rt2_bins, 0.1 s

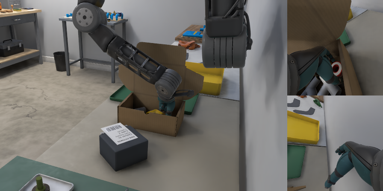R 422 -42 1106, -13 1 -99, 99 7 -13, 96, tips 15 -12 123, 21 106 124, 4 106 125, -13 107 122. L 211 45 823, 0 0 -100, -61 -79 0, 42, tips 15 -8 124, 14 -86 125, 7 -44 70, -10 -42 62. Base. Camera -412 -654 1330, 53 75 -40, 82 -57 4

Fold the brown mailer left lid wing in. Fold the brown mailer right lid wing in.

0 128 128 128 128 128 128 0 128 128 128 128 128 128 128 128 128 128 128 128 127 127 140 128 128 128 145 128 128 128 129 128 128 128 128 128 128 128 128 128 128 128
